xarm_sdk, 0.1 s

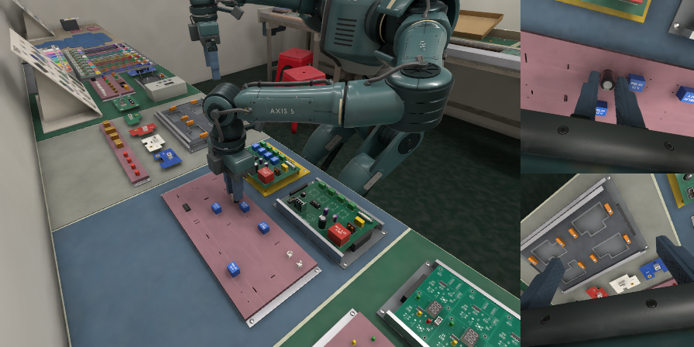R 485 -22 205, 0 0 -100, 0 100 0, 110. L 514 318 39, 1 0 -100, -33 94 0, 20. Base. Camera 572 768 454, -20 -75 -63, -96 29 -4
right.set_servo_cartesian([484.8, -21.6, 204.9, 180.0, 0.0, 180.0])
right.set_gripper_position(850)
left.set_servo_cartesian([513.6, 318.2, 39.1, -179.8, 0.6, -160.4])
left.set_gripper_position(153)
base.move(0.0, 0.0, 0.0)

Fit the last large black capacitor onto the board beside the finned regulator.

right.set_servo_cartesian([484.6, -21.9, 205.0, 180.0, 0.0, 180.0])
left.set_gripper_position(59)
